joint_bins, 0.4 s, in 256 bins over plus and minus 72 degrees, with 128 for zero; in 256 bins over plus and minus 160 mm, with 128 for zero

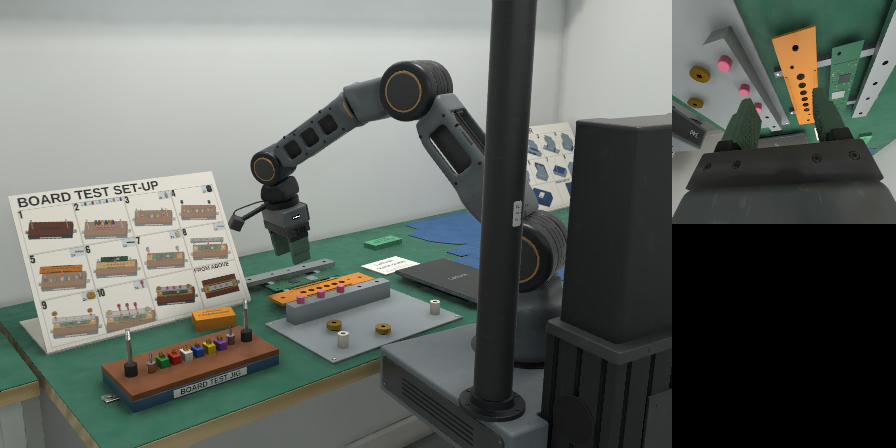R joints -27 33 89 -11 63 -62, 512 198 926, 2 -19 -98, 100 9 0, 61. Torso joints 452. Base. Camera -693 756 1322, 85 -47 -25, -48 -88 -1

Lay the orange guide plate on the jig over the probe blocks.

149 134 132 144 111 93 183 128 128 128 128
